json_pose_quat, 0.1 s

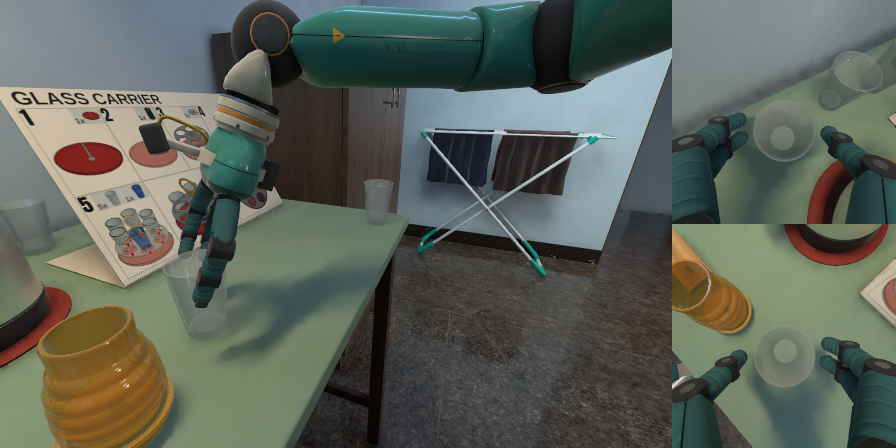R 478 -159 82, 11 39 -91, 96 -29 -1, 81, tips 0 -50 146, 12 49 146, -12 48 147. L 790 176 79, 63 -9 -77, -13 -99 0, 82, tips 0 50 146, 12 -49 147, -12 -48 147. Base. Head -44 22. Camera 170 -64 247, 67 -64 -37, -70 -72 0
{"right": {"position": [0.478, -0.159, 0.082], "rotation": [0.126, -0.787, -0.581, -0.166], "gripper": 0.081, "thumb": [0.000, -0.050, 0.146], "index": [0.012, 0.049, 0.146], "middle": [-0.012, 0.048, 0.147]}, "left": {"position": [0.790, 0.176, 0.079], "rotation": [0.024, 0.938, -0.063, 0.339], "gripper": 0.082, "thumb": [0.000, 0.050, 0.146], "index": [0.012, -0.049, 0.147], "middle": [-0.012, -0.048, 0.147]}, "base": [0.000, 0.000, 0.000], "head": [-0.768, 0.383]}

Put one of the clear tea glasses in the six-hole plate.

{"right": {"gripper": 0.072, "thumb": [0.000, -0.046, 0.146], "index": [0.012, 0.044, 0.146], "middle": [-0.012, 0.045, 0.147]}, "left": {"gripper": 0.071, "thumb": [0.000, 0.044, 0.146], "index": [0.012, -0.045, 0.147], "middle": [-0.012, -0.044, 0.147]}, "head": [-0.767, 0.383]}
